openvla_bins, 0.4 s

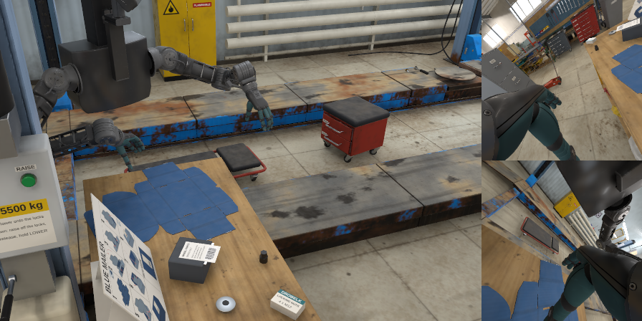R -415 -8 1819, 35 77 54, 2 -58 81, 96, tips 15 -12 123, 21 106 124, 4 106 125, -13 107 122. L 65 -157 1972, -1 86 50, -64 -39 66, 96, tips 15 12 123, 21 -106 124, 4 -106 125, -13 -107 122. Base. Camera 1879, 1 -86 -51

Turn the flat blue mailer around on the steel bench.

128 128 128 128 128 128 255 128 128 128 128 128 128 128 128 128 128 128 128 128 128 128 128 128 128 255 128 128 128 128 128 128 128 128 128 128 128 128 150 120 149
